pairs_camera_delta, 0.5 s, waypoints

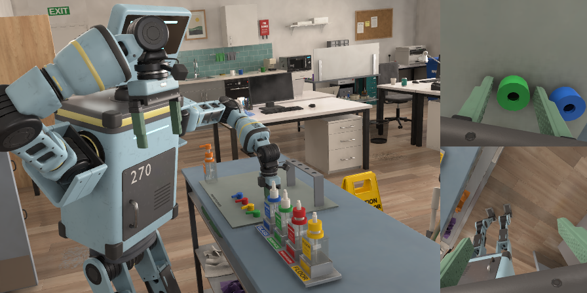R -127 -24 847, 9 96 25, -48 26 -83, 110. L 204 227 1609, 7 96 25, 27 22 -94, 52. Base. Camera 1515, -9 -96 -25

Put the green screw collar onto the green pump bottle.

R: position x=+0 y=+0 z=+0 | L: position x=+0 y=+0 z=+0 grip=-40 | base forward=+0 left=+0 turn_left=+0.0
